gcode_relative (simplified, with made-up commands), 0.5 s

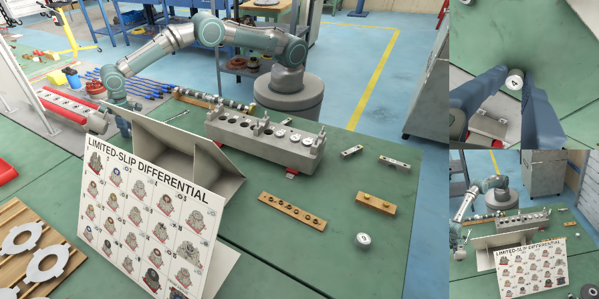R 679 -418 22, 4 -12 -99, 94 35 0, 32. Base. Camera 1149 429 633, -61 -46 -64, -55 83 -7

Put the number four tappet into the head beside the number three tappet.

G91 G1 X-12.3 Y3.2 Z33.4 A0.1 B-0.1 C-0.2 S23.5
